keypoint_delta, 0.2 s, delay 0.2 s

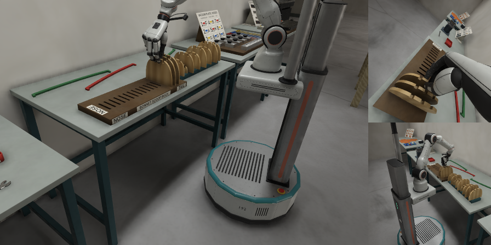R -114 410 1346, 4 100 7, -54 8 -84, 3, tips 21 55 177, 33 80 178, 8 79 177, -14 61 79, -31 60 72. Base. Camera 1381, 3 51 86, 100 -6 0

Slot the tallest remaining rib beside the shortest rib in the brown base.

R500501500504499505497500495t500497501i500503500m500503500r500500500l501499500 B500500500
